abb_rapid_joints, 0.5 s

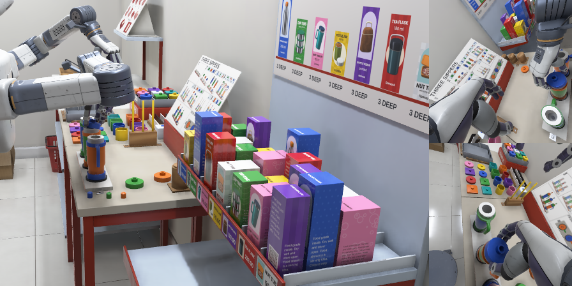R joints 99 17 -88 115 86 -69 54, 374 91 1023, -24 -7 -97, 61 76 -21, 50, tips 15 15 124, 24 81 125, 6 80 125, -10 43 56, -22 41 51. L joints 101 72 -66 119 103 -81 12, 443 250 1162, 0 0 -100, -77 64 0, 57, tips 15 -10 125, 24 -82 125, 6 -83 125, -9 -40 66, -21 -39 59. Torso joints 670. Base. Camera 228 -1577 1471, 32 90 -29, 95 -32 5
T_ROB_R: MoveAbsJ [99.4,16.7,-88.0,115.1,85.8,-68.7,53.5], vmax, fine, tool0;
T_ROB_R: g_MoveTo 50.4;
T_ROB_R: Set_thumb [15.2,15.2,124.5];
T_ROB_R: Set_index [23.9,81.0,125.3];
T_ROB_R: Set_middle [6.2,80.1,125.5];
T_ROB_R: Set_ring [-10.0,43.4,55.7];
T_ROB_R: Set_little [-21.7,41.5,51.1];
T_ROB_L: MoveAbsJ [100.7,71.6,-65.7,119.0,103.2,-81.5,11.9], vmax, fine, tool0;
T_ROB_L: g_MoveTo 57.1;
T_ROB_L: Set_thumb [15.2,-10.4,124.6];
T_ROB_L: Set_index [24.2,-82.5,125.3];
T_ROB_L: Set_middle [6.4,-82.6,125.2];
T_ROB_L: Set_ring [-9.5,-40.0,65.6];
T_ROB_L: Set_little [-21.0,-39.2,59.3];
Set_torso [670.1];
Set_base [0.0,0.0,0.0];

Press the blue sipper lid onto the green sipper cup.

T_ROB_R: MoveAbsJ [101.2,17.8,-91.4,124.8,68.8,-66.7,64.3], vmax, fine, tool0;
T_ROB_R: g_MoveTo 35.5;
T_ROB_R: Set_thumb [18.3,54.3,112.2];
T_ROB_R: Set_index [21.7,59.0,121.3];
T_ROB_R: Set_middle [5.9,59.2,119.5];
T_ROB_R: Set_ring [-10.1,43.7,55.5];
T_ROB_R: Set_little [-21.3,41.5,51.0];
T_ROB_L: MoveAbsJ [100.7,71.6,-65.7,118.9,103.3,-81.5,11.9], vmax, fine, tool0;
T_ROB_L: g_MoveTo 57.2;
T_ROB_L: Set_thumb [15.2,-10.5,124.6];
T_ROB_L: Set_index [24.1,-82.6,125.3];
T_ROB_L: Set_middle [6.4,-82.8,125.3];
T_ROB_L: Set_ring [-9.5,-39.9,65.6];
T_ROB_L: Set_little [-21.6,-39.1,58.7];
